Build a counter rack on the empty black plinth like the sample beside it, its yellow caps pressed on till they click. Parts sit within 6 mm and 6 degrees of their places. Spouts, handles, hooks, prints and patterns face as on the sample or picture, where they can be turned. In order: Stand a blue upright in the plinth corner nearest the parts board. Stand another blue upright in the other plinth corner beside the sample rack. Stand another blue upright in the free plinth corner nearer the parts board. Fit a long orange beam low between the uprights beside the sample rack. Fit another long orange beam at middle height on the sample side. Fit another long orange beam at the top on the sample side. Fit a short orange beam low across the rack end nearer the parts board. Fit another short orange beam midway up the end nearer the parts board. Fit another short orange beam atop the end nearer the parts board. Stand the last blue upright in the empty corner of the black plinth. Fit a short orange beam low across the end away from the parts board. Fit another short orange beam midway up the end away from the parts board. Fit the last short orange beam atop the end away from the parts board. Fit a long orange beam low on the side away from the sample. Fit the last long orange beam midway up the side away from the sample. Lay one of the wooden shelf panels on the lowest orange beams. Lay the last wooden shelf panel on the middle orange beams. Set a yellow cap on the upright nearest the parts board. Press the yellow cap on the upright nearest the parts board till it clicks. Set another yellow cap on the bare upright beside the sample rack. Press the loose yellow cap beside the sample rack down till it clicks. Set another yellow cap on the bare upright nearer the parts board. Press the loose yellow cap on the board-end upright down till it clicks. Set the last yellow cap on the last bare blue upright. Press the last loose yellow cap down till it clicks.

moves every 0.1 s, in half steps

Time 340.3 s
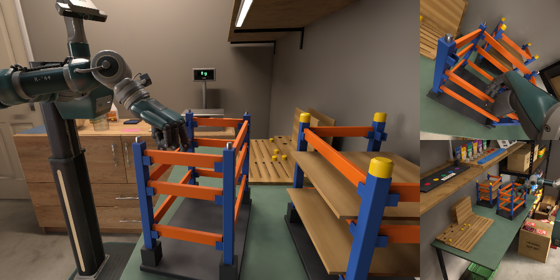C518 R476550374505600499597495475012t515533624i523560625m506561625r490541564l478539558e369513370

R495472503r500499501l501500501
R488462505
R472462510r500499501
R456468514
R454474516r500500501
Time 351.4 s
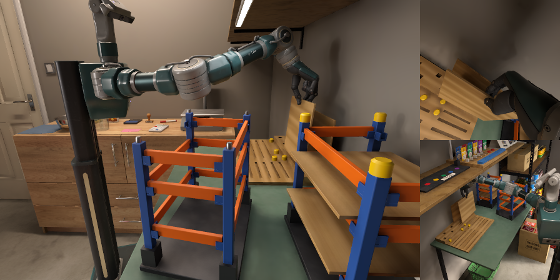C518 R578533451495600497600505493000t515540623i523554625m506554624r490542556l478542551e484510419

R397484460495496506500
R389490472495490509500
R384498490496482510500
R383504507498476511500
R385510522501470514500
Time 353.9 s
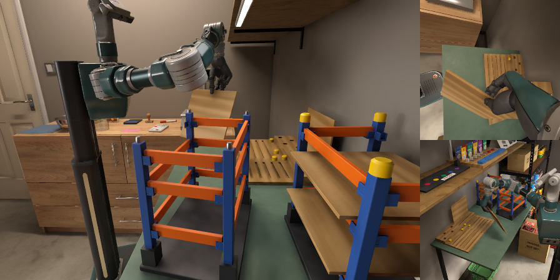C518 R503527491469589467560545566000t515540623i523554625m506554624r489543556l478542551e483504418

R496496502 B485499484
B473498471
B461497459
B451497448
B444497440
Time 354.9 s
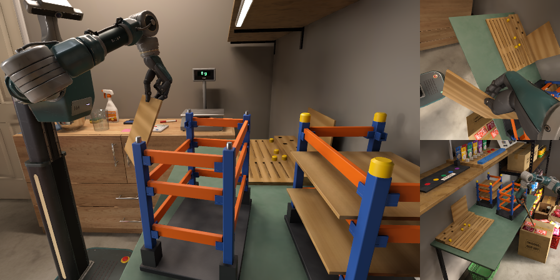C518 R445527439459589480580545540000t515540623i523554625m506554624r489543556l478542551e400503378

B435498430
B440497435
B447497442
B455497451
B465498462
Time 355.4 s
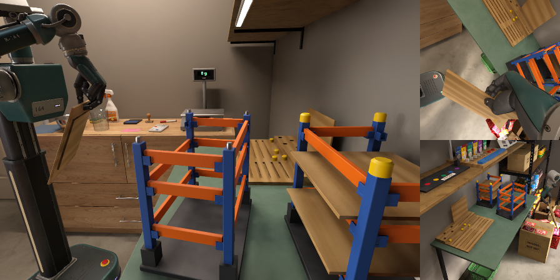C518 R402527419456589490587545521000t515540623i523554625m506554624r489543556l478542551e345503371

B475498474
B487499486
hold
hold
hold
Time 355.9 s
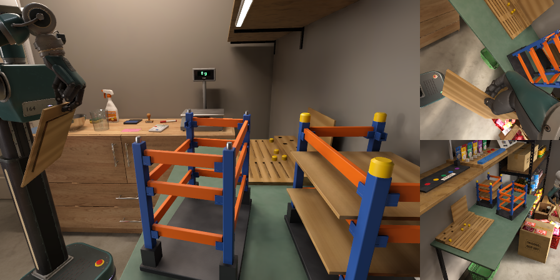C518 R393527417455589492588545516000t515540623i523554625m506554624r489543556l478542551e333504371

hold
hold
hold
R499498504
hold
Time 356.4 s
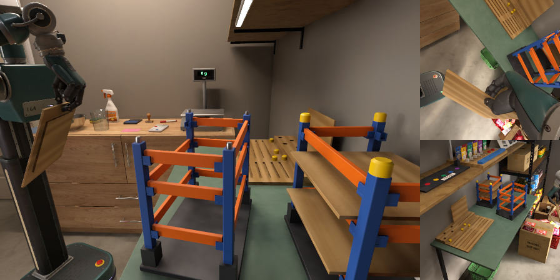C518 R392527416455589492588545516000t515540623i523554625m506554624r489543556l478542551e332503370

hold
hold
R506504505499494502500
R515512507497486503500t507546468i494474485m498476484
R519524503496478507500
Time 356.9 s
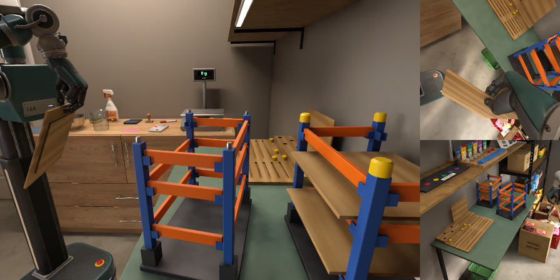C518 R394529417455589490586546520000t515539623i523554625m506554624r489543556l478542551e334504371

R518532494496474510500
R516538488495470515500i494475486
R516542485493466515500
R516544488493462515500e518498510
R516542488491462513500e519494511
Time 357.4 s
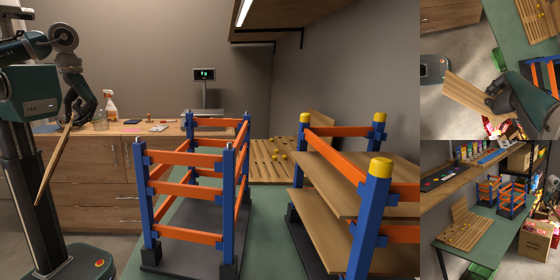C518 R398539413450582472572557540000t515539623i523553625m506554624r489543556l478542551e340507374

R515536486490462512500e521498513
R513538488490464512500e527510515
R512536489488464514500e524502515
R512534489487464512500e521488516
R511528491485462511500e522488517
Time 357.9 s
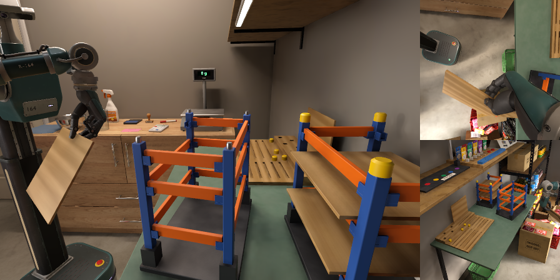C518 R402549408454573449549568555000t515539623i523553625m506554624r489543556l478542551e345506377

R509526492485464511500e521496516
R508522494484464510500
R507520492484464510500
R504516495483464507500
R501514496482464506500e512488510
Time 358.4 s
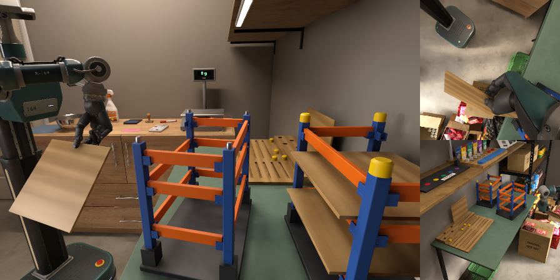C518 R405554404469562428524579557000t515539623i523553625m506554624r489543556l478542551e350506381

R500510497481464507500e506470511
R500508497479464506500
R500508497480464504500
R501508496482464503500
R501510496480466501500
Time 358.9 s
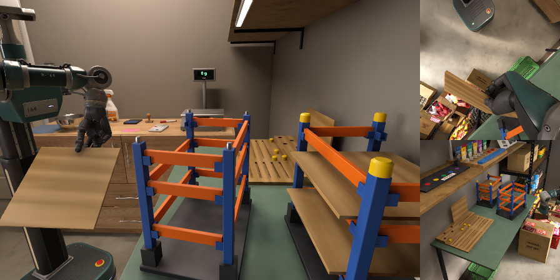C518 R407557402493548412503588548000t515539623i523553625m506554624r489543556l478542551e351502382

R501512496480466499500
R501510496480464499500
R500510494480464499500
R500510494480464496500
R498512496481464494500
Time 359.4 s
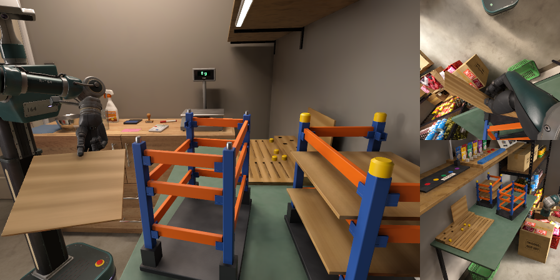C518 R408559399519534408492594533000t515539623i523553625m506554624r489543556l478542551e349502381

R500510494480464493500e485492490
R500510494481464491500e482494487
R500510494481464491500e476508479
R498512493484464491500e470520477
R499512492484466488500
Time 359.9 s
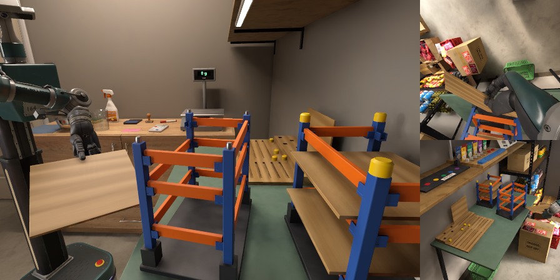C518 R410562397553515417491599513000t515539623i523553625m506554624r489543556l478542551e344503377

R499512492484466488500
R499512492484464488500
R499512489485464487500
R501512487486464485500
R501512487489462485500
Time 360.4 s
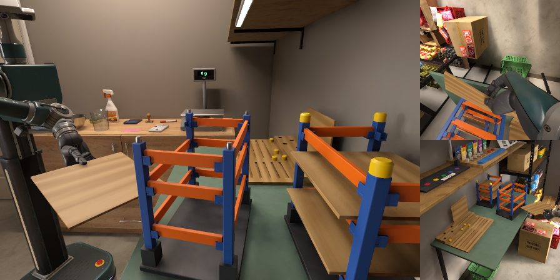C518 R411565394577499436500600498000t515539623i523553625m506554624r489543556l478542551e333506371

R501512490490462484500e428534470
R502512489490464484500e423542470
R502512489490466484500e426540475
R505508488492470485500
R509508489495474488500
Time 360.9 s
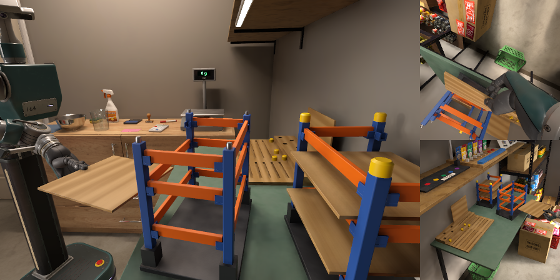C518 R413569391592485463514599493000t514539623i523553625m506554624r489543556l478542551e316514364

R514508491495480490500
R514504493497486492500e474518496
R514500496
R507498498500496497500
hold
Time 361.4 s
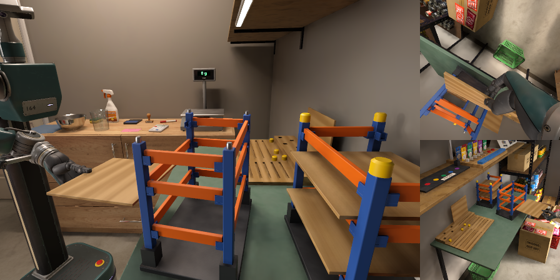C518 R416570389595480474519598493000t514539623i523553625m506554624r489543556l478542551e312516363

hold
hold
hold
R500498503500500497500
hold
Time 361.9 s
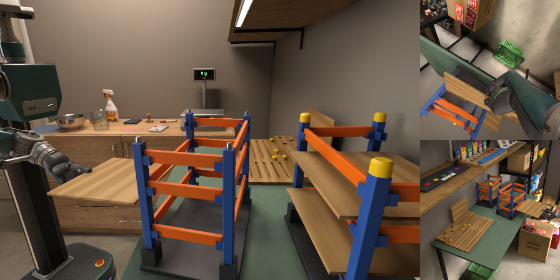C518 R416570389595480475519598493000t514539623i523553625m506554624r489543556l478542551e311516363

hold
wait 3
R500496503
hold
hold
hold
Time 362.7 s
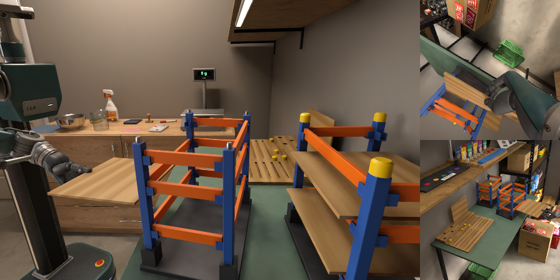C518 R416570389595480475519598493000t514539623i523553625m506554624r489543556l478542551e311516363

R506498500501502498500
R514498499504502498500
R524496497506502500500
R529496494506502500500
R535496493t508548467i494476486m498476484
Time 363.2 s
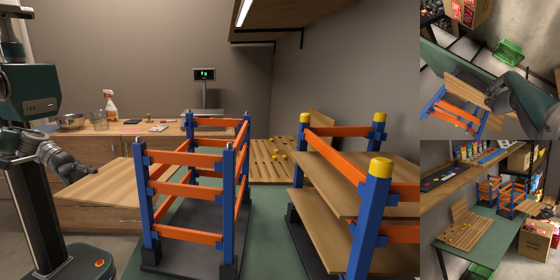C518 R422570388594481472519598497000t514539623i523553625m506554624r489543556l478542551e314516364

R542498491
R555498489
R566498485i494478487
R573498484
R574496482e555492519
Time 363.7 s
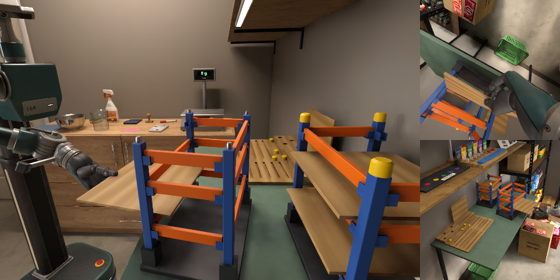C518 R436570384594481472519598497000t514538624i524552624m506553624r489543556l478542551e325516367

R575496483e555492522
R575496483
R568496485
R559496487
R540498490
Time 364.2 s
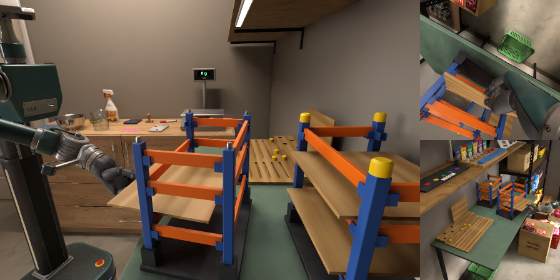C518 R456569379594481472519598497000t514538624i523552624m506554624r489543556l478542551e338515373

R525498495
hold
hold
hold
hold
hold
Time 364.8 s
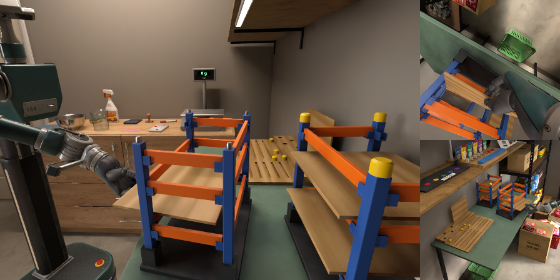C518 R458569378594481472519598497000t514538624i523552624m506554624r489543556l478542551e341515374

hold
hold
R506498500498500496500
R513500498498498493500
R525500495
R534498495
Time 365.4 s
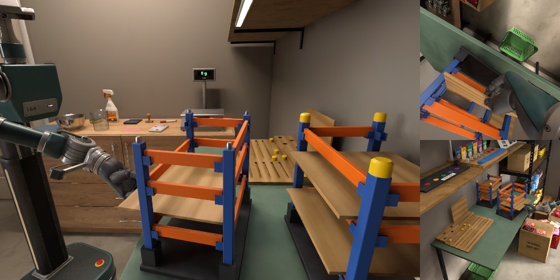C518 R462570377594479473521598497000t514538624i523552624m506554624r489543556l478542551e342517375

R539498494
R539502494
R536506492
R529508494500500497500
R515512497
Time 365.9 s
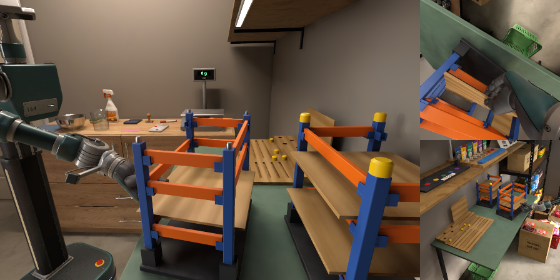C518 R471572374594478473522598497000t514538624i523552624m506553624r489543556l478542551e349519380

R504514501
hold
R499500504
Rt509549466m499477485
hold
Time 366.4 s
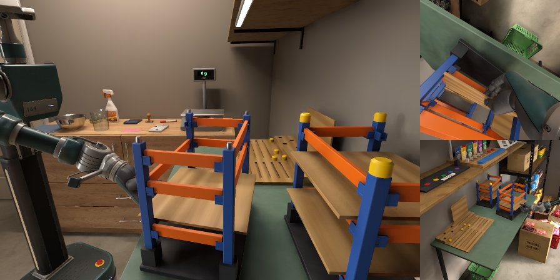C518 R471574374594478473522598497000t514538624i523552624m506554624r489543556l478542551e350521381

hold
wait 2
R499498502500500500500t504528487i497488495m500488493
Rt499500500i500499500m500499500
Rt500499500i500501500m499501500
Rt499499499i500501499m498502500
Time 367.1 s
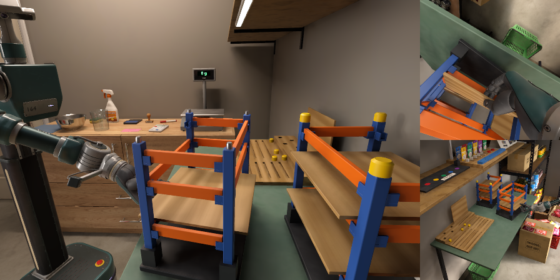C518 R471573374594478473522598497003t515535624i524553625m506554624r489543556l478542551e350521381

Rt500500499i500502500m499502500
Rt500499500i500502500m500503500
Rt500497500i500504500m500504500
Rm500503500
Rm500501500r500499502l500499501
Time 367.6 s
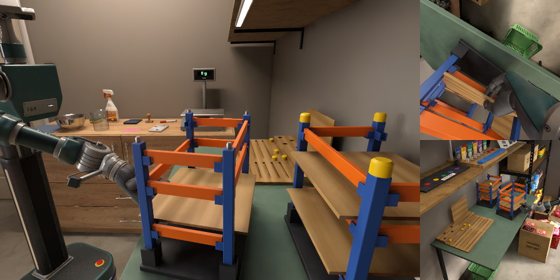C518 R471573374594478473522598497011t514533624i524558624m506559624r489543556l478542551e350521381

Ri500502501m500501501r501497503l500500503
Rr500498506l500499503
Rt501500501m501501501r500499504l501497504
Rr500500503l501498505
R493498505i500501500r500500502
